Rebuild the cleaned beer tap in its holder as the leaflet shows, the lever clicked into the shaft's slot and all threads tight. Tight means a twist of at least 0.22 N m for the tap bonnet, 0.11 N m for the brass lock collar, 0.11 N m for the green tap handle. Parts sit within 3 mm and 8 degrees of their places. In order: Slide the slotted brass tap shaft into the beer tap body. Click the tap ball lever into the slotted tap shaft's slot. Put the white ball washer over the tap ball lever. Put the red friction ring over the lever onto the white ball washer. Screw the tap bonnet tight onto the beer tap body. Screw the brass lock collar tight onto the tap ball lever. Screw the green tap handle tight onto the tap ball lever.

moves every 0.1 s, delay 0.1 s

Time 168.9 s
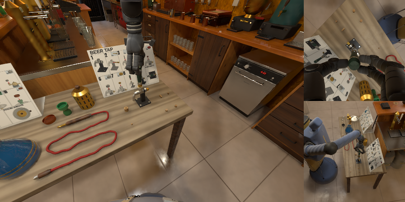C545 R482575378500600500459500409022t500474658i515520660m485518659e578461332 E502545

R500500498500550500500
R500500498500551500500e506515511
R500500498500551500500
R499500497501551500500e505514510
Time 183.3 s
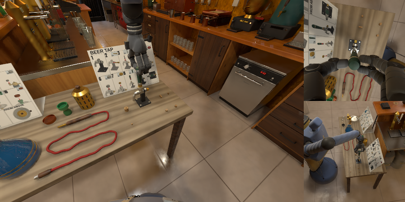C545 R482575378499600500539500408022t500474658i515520660m485518660e574453325 E502545

R500500499500552500500
R500500499500551500500e508516514
R500500499500551500500
R500500498500551499500
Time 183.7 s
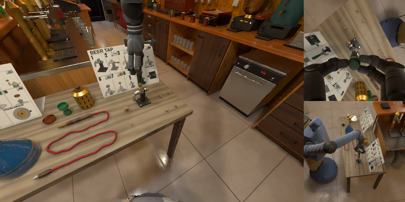C545 R482576378499600500466500406022t500474658i515520660m485518660e577459330 E502545

R500501498500551500500e506516512
R500501498500551500500
R500500497500551500500
R500500497500550499500e504515511
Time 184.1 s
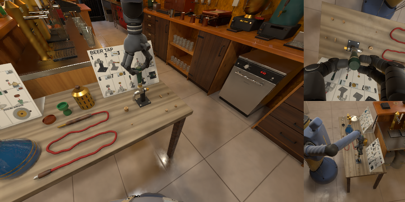C545 R482576378499600500412499453022t500474658i515520660m485518660e580465334 E502545

R499500497500551499500
R499500497501551499500e503514510
R499500497501550500500
R499500497500551500500e503514509
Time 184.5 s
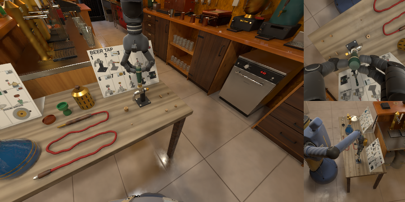C545 R482576378500600500403500524022t500475658i515521660m485519660e582470338 E502545

R498500497500551500500
R498500497500551500500e501513509
R498500497500548500500e499505504
R498501497500541500500e494488493
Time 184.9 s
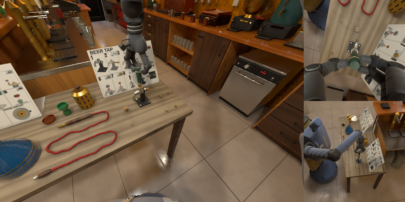C545 R482576378499600500444500583022t500475658i515521660m485519660e583474340 E502545

R497500498500531499500t500504499i500496499m500497499e491480487
R497500498500518499500t500501500i500499500m500499500
R498500498500508500500t500499500i500501500m500501500
Rt500497500i500503500m500502500
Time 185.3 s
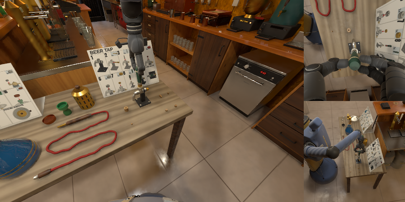C545 R482575378500600500472500596024t500474659i515521660m485520660e581469337 E502545

Rt500496500i500504500m500504500
Rt500495500i500505500m500507500
Rt500499500m500507500
hold
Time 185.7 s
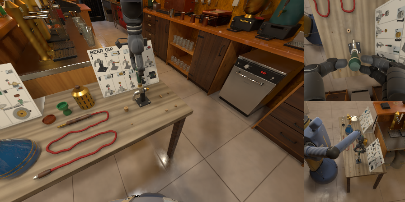C545 R482576378500600500472500596034t500470659i515526660m485526660e581469337 E502545

R499499499500494500500m500501500e498497499
R499497499500482500500
R499496499500469500500
R499498499500458500500e496489492
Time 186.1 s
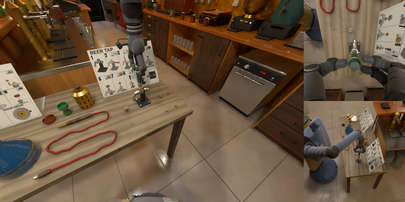C545 R482575378500600500450500586034t500471659i515527660m485527660e580467336 E502545

R499499499500451500500
R498498499500450500500
R499499499500450500500e494488491
R499499499500449500500
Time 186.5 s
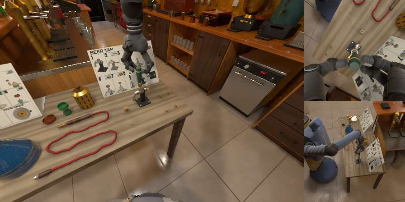C545 R482575378500600500405500533033t500471659i515527660m485527660e578461331 E502545

R499499499500449500500e492486489
R499499499500448500500
R499498499500448500500
R500498499500448500500e491486489
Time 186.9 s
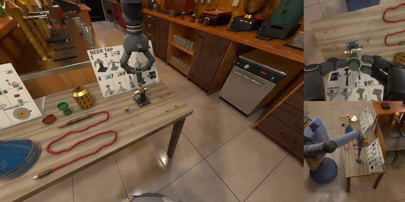C545 R482575378500600500409500459033t500471659i515527660m485527660e575455327 E502545

R500499499500447500500
R499499499500447500500e488486487
R499499499500447500500
R499498499500447500500
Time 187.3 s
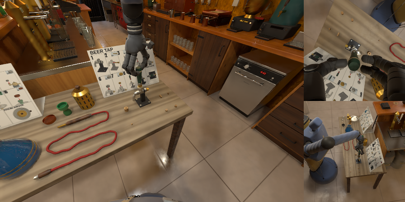C545 R482575378500600500463499407033t500471659i515527660m485527660e570448321 E502545

R500499499500447500500e487486487
R500499499500447500500
R499499499500447500500
R499499499500447500500e485488486
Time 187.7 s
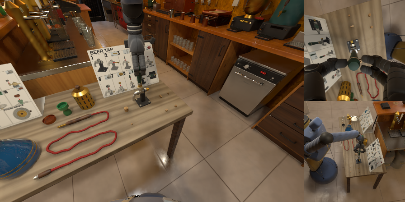C545 R482575378500600499538500407033t500471659i515527660m485527660e565443315 E502545

R499499499500447500500
R499498499500448500500e483487485
R499499499500447500500
R499499499500447500500
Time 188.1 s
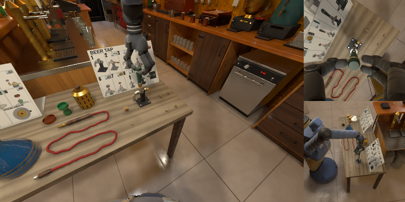C545 R482576378500600500592499460033t500471659i515527660m485527660e557437308 E502545

R500499500500447500500e482491485
R499498500500447501500
R499498499500446501500e480491485
R500499498500446500500t500505500i500496500m500495500
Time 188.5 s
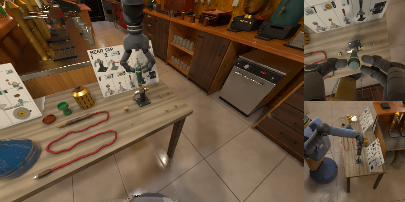C545 R482575378500600500594500535033t500471659i515527660m485527660e549433301 E502545

R499499499500454500500i500495500e495499499
R499499499500464500500t500505500i500495500m500495500e513508513
R500499500500478500500t500498500i500495500m500495500e517509515
R500499499500489500500i500495500m500495500
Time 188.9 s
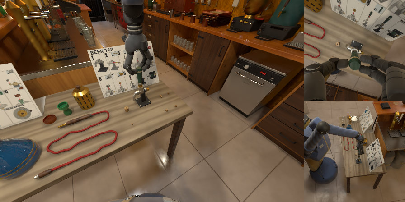C545 R482575378500600500562500578025t500474659i515522660m485521660e551433302 E502545

Ri500495500m500495500e504504507
Ri500501500m500495500
Rt500503499i500499499m500499499
Rt500506498i500496498m500497498
